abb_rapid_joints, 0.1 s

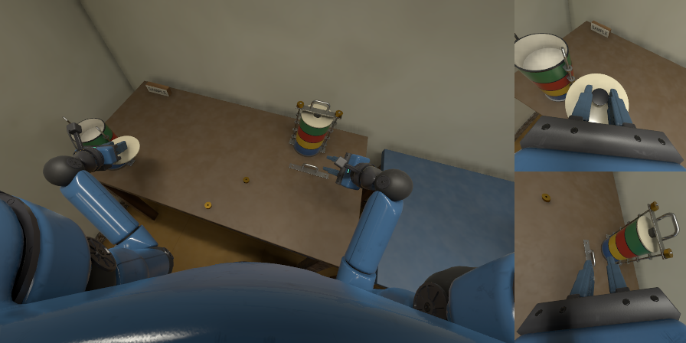R joints 17 -6 135 34 -91 90, 481 -208 949, 64 39 -66, 76 -22 61, 26. L joints 49 8 118 32 -83 147, 493 513 959, 79 10 -61, 13 -99 0, 30. Torso joints 628. Base. Camera 97 5 1537, 50 4 -87, 7 -100 0
T_ROB_R: MoveAbsJ [17.2,-6.2,134.6,34.3,-91.1,89.6], vmax, fine, tool0;
T_ROB_R: g_MoveTo 26.4;
T_ROB_L: MoveAbsJ [49.3,7.6,118.4,32.4,-83.0,147.0], vmax, fine, tool0;
T_ROB_L: g_MoveTo 30.3;
Set_torso [628.4];
Set_base [0.0,0.0,0.0];

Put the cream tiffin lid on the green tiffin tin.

T_ROB_L: MoveAbsJ [49.3,7.9,118.7,32.6,-83.3,147.2], vmax, fine, tool0;
T_ROB_L: g_MoveTo 1.0;
Set_base [-0.1,-0.2,0.0];
